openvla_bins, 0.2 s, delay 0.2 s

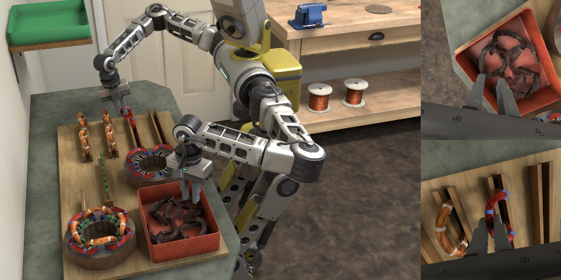R -332 -105 1903, 20 79 58, 94 -31 11, 11. L -52 150 1344, 1 84 55, -87 -26 42, 21. Base. Camera 1028, -1 -84 -54

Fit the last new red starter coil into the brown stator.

128 116 120 128 126 127 0 128 128 128 128 128 128 48 128 128 128
